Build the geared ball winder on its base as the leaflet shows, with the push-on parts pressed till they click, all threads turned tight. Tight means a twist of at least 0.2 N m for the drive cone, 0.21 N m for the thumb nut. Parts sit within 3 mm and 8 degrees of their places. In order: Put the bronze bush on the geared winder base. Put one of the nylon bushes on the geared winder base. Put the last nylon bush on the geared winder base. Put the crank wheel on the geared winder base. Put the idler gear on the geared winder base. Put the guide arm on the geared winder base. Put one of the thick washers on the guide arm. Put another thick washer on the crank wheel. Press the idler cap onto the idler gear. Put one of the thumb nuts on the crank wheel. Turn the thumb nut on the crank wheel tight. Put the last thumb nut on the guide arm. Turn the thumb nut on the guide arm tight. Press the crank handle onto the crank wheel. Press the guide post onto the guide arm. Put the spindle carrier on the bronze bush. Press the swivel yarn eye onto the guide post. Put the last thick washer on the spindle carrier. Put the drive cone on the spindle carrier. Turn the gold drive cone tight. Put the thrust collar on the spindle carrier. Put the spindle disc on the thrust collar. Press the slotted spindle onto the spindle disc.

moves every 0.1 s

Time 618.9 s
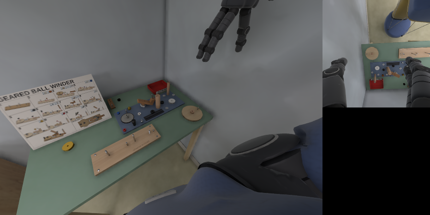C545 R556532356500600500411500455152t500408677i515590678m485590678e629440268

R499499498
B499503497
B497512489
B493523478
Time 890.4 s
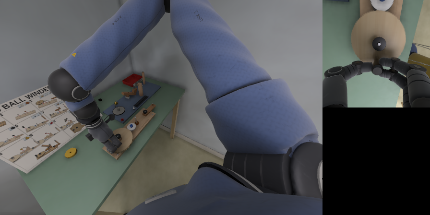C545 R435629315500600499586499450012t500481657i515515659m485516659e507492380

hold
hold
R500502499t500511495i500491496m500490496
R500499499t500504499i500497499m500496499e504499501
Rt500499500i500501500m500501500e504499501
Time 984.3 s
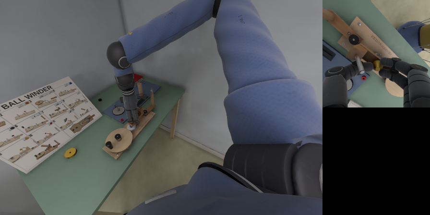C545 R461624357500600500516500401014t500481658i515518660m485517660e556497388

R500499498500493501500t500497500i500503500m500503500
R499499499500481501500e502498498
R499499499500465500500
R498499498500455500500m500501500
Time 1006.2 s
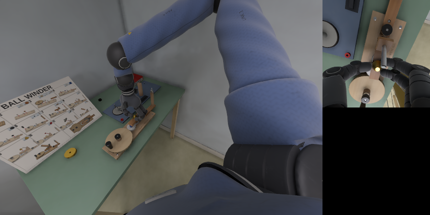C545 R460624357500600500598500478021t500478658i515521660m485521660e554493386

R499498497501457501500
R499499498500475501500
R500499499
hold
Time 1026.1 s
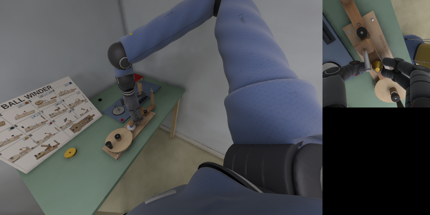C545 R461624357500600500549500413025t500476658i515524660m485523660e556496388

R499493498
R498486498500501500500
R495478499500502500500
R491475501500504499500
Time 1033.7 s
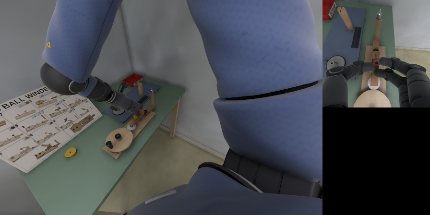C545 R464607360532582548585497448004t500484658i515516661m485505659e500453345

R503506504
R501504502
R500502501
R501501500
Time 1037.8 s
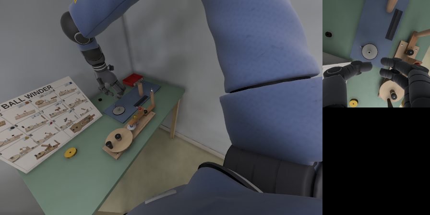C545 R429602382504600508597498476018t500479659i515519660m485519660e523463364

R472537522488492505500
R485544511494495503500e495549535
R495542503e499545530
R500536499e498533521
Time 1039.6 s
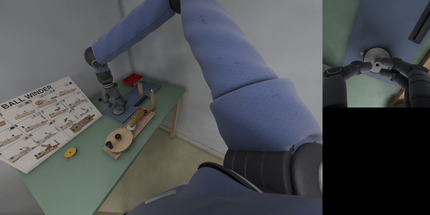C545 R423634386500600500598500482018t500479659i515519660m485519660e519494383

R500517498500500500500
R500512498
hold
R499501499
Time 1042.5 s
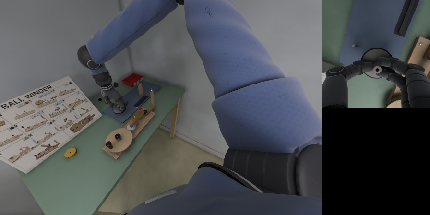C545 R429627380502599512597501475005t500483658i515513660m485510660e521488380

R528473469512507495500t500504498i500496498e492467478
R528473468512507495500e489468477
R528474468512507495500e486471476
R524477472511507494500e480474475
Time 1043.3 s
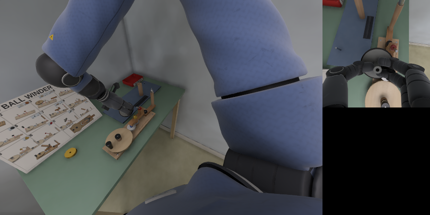C545 R450609359522587545589501455005t500484658i515513660m485510660e505463358

R505494490511507493500e453479452
R503496494507505495500e469489469
Re489497490
hold
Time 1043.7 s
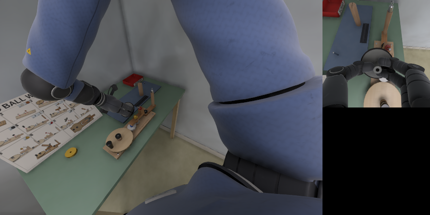C545 R452608358529582550586500450005t500484658i515513660m485510660e493457345

hold
hold
hold
hold
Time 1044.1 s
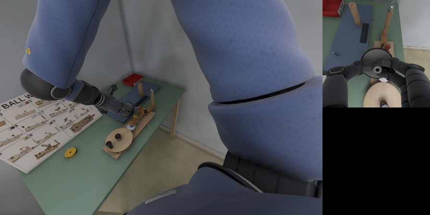C545 R451608358529582550586500450005t500484658i515513660m485510660e492457345

R499499499
hold
hold
R505497500
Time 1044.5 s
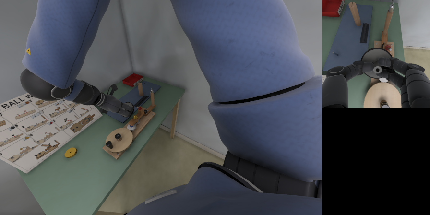C545 R451608358529582550586500450005t500484658i515513660m485510660e492457345

R511495501
R517492502
R521492503
R521493504
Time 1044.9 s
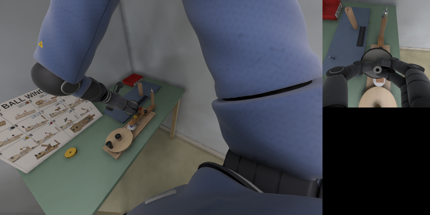C545 R459606360529582550586501450005t500484658i515513660m485510660e499455346

R519496504e516496505
R513500504500501499500e509499504
R507503504
R503504503
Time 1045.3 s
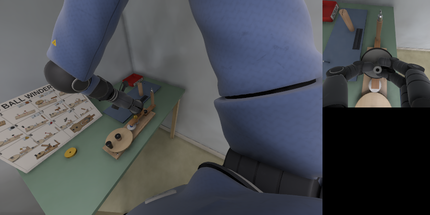C545 R464606362530582550586500449005t500484658i515513660m485510660e503454348

R501503501
R501502500
R501502501
hold
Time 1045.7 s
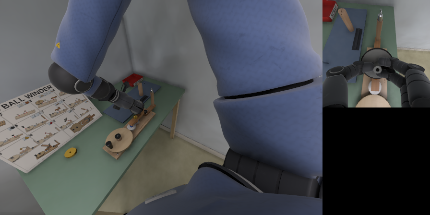C545 R465608363530582550586500449005t500484658i515513660m485510660e503455349

R500500499
hold
hold
R501503501
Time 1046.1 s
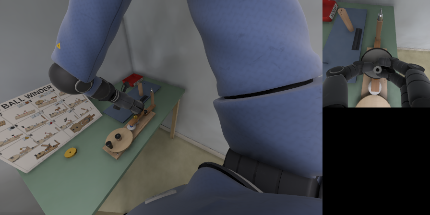C545 R465608363530582550586500449005t500484658i515513660m485510659e503456349

R503507504
R504510506
R503510506
R503508504
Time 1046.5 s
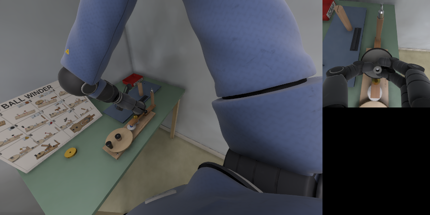C545 R466613366530582550586499449005t500484658i515513660m485510659e502459352

R502506502
R501502501
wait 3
R500500499t500501499i500498499m500499500
Rt500499500i500499500m500499500
Rt500498500i500502500m500502500
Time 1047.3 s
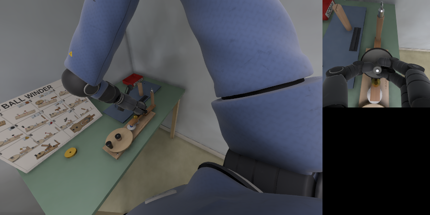C545 R467614367530582550586500449006t500483658i515513659m485509659e502460354

Rt500497500i500503500m500503500
Rt500496500i500505500m500505500
Rt500495501i500506501m500509501
Rt500495501i500506501m500510501
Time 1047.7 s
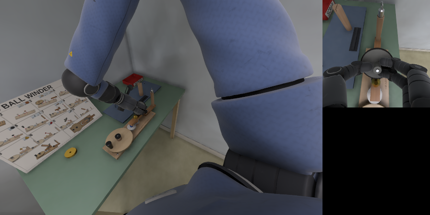C545 R467614367530582550586500449014t500479657i515517659m485515659e502460354

Rt500496501i500506501m500510501
Rt500496501i500505501m500507501
Rm500505501
Rt500498502i500502502
Rt500502501i500501501m500501501
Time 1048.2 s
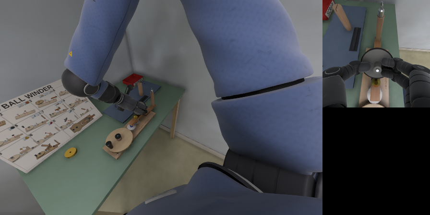C545 R467614367530582550586500449024t500476658i515521660m485523660e502460354

Rt500504500i500499500m500498500
Rt500506498i500497499m500497499
hold
R499497498t500501499i500499499
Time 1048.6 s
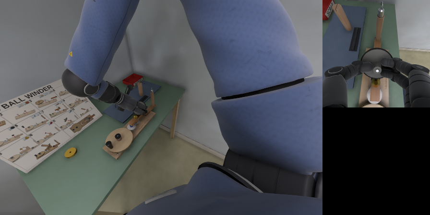C545 R467614367530582550586500449016t500482657i515519659m485521659e502460354

R497491494t500495501i500504501m500503501
R494484490t500489502i500509501m500508501e502489490
R492477486t500488502i500510501m500509501e502484485
R490470482498500501500t500492501e512481486
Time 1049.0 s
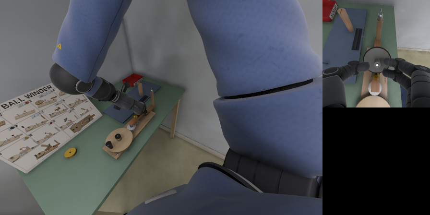C545 R464607362529582550586500449034t500471659i515527660m485528660e503456349

R489464481495500502500e527479490
R491469499492500504500e543487504
R494482531490500506500e554502524
R496494557489500507500e558514536
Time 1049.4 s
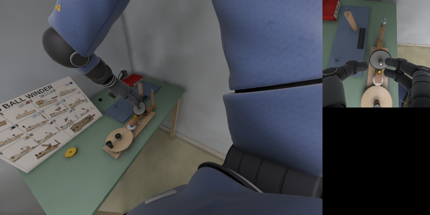C545 R461597368524589540586500449038t500469659i515530660m485530660e519450351

R498499566489500507500e554520536
R497499566489500507500e548523532
R497498564490500507500e541524529
R497498565490500507500e539535535
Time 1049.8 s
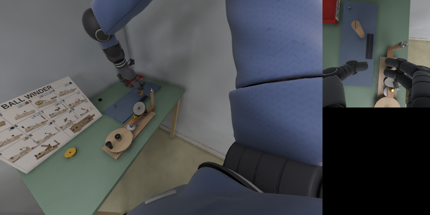C545 R459597395515596524586499449038t500469659i515530660m485530660e539459363

R497498566491500507500e536543538
R498501565490500507500e531550539
R499501561490500507500e521543531
R499505553491500507500
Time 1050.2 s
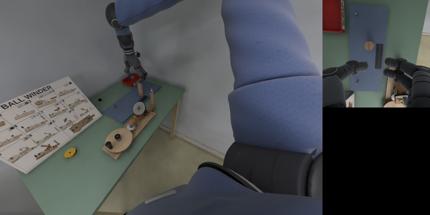C545 R458597418507599509586499449038t500469659i515530660m485530660e551476377

R498511542492500506500
R498517529494500504500
R499521515e502531517
R499520505e505529515
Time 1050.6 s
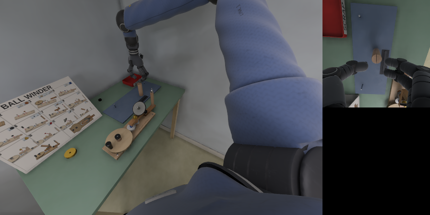C545 R458605432501600499586499449038t500469659i515530660m485530660e552487383

R500515500501500501500
R500507499
hold
R499499498
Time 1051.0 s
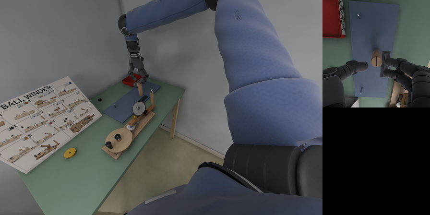C545 R458608432500600499586500450038t500469659i515530660m485530660e553492386

hold
hold
hold
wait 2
R500506498
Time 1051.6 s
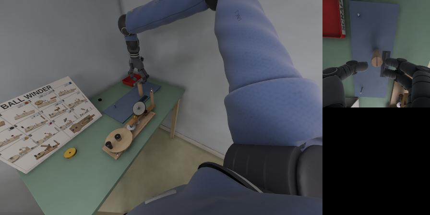C545 R458608432500600500586500450038t500469659i515530660m485530660e553492386

R500515498
R500525498
R500530498
R500531498
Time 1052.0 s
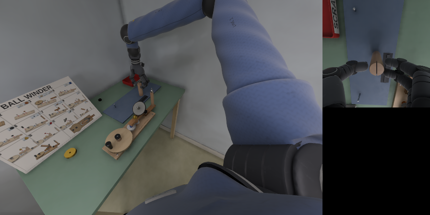C545 R458620432500600499586500450038t500469659i515530660m485530660e553498388

R500528498e499524510
R500521498e501525510
R500514499e502521508
R500506499501500500500e501513505
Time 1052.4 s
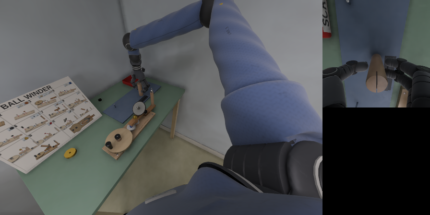C545 R458629432500600500586500450038t500469659i515530660m485530660e553506392

hold
hold
hold
Rt500507500i500496500m500496500
Ri500490500m500490500
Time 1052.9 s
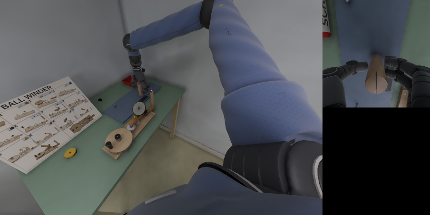C545 R458629432500600500586500450037t500470659i515529660m485529660e553507392

Ri500490500m500494500
Rt500498500i500495500m500495500
Rt500499499i500499499m500499499
Rt500505497i500497498m500495498
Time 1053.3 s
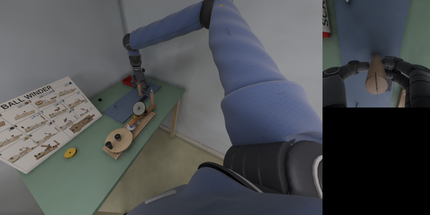C545 R458629432500600500586500450028t500472659i515522660m485523660e553507392

Rt500511495i500494497m500493497
Rt500511494i500492496m500492496
Rt500508497i500493498m500493498
hold
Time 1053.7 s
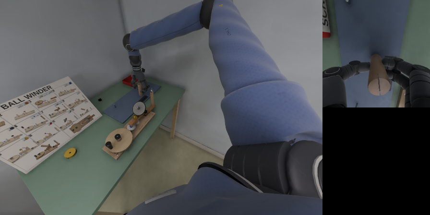C545 R458629432500600500586500450024t500476657i515522660m485522660e553507392

Rt500507498
Ri500493497m500492497
hold
R499498499
R499492499
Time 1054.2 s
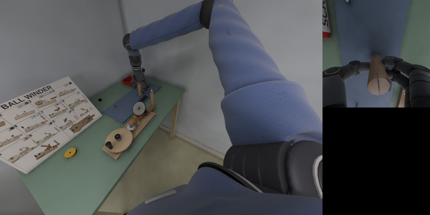C545 R458629432500600500586500450024t500475658i515522660m485522660e553507392

R500484499
R500475499
R500468498
R499459499t500508496i500492496m500492496
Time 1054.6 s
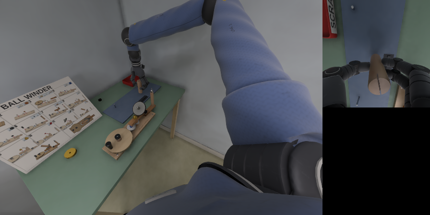C545 R458620432500600500586500450024t500475658i515522660m485521660e555502390

R499452498t500509496i500491496m500491496e498476490
R498445493502500499500t500511495m500490495
R498444484504500497500
R497457463506500495500i500490496
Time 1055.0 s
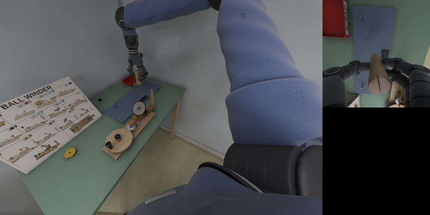C545 R458602431500600502586501449023t500476658i515521660m485521660e556490384

R496475444509500494500e494470483
R496489434510500494500e486462477
R496495431509500494500e479465478
R496498430509500493500e474473482
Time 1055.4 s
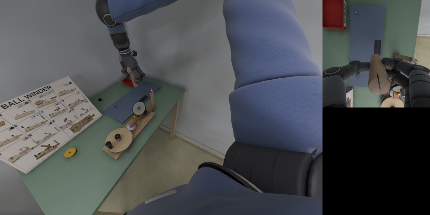C545 R457592405509598518586501449023t500476658i515521660m485521660e551475376

R496500430509500493500e464467474
R496500431509500494500e458464469
R496499430509500494500e455471472
R497499433509500494500e451480475
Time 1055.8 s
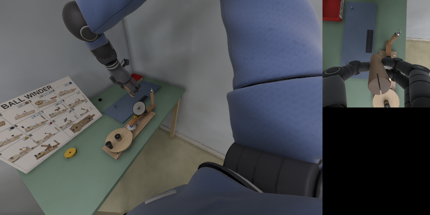C545 R456592377517593532586502450023t500476658i515521660m485521660e535461364

R497500438508500493500e447483472
R497500446508500493500e445476458
R497501455508500494500e446475452
R499505470508500495500e452481457
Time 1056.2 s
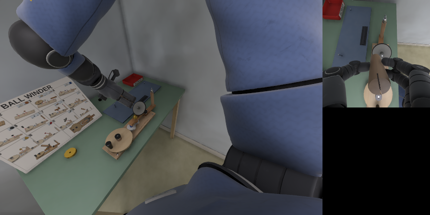C545 R455592355525586545587501450023t500476658i515521660m485521660e512450347

R501511486506500496500e461489466
R503512498503500497500e476498483
R503509503e491503498
R502504502t500509496i500491495
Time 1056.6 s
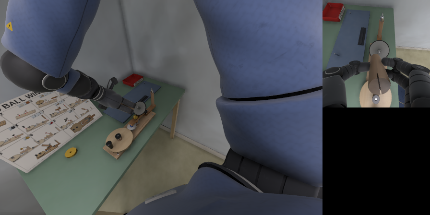C545 R456597353529582550587500450023t500476658i515521660m485521660e501448338

Rt500506498i500493497m500492496
hold
hold
hold
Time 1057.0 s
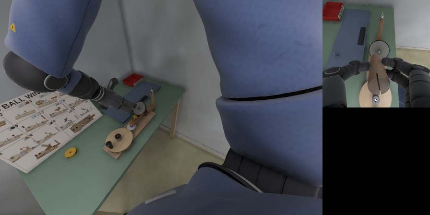C545 R457598353528582550587500450024t500475658i515521660m485521660e501448338

hold
hold
R504498501499501499500
R508497503
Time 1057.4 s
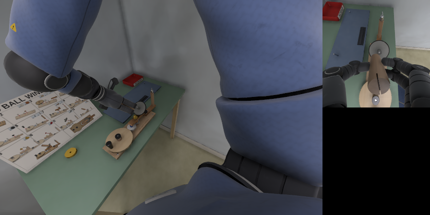C545 R457597354529582549586500450024t500475658i515521660m485521660e501448339

R510498506498501499500
R511499507498501499500t500507497i500493496
R508502506498502499500t500508497i500492496m500491495
R504504504t500510496i500491495m500490495
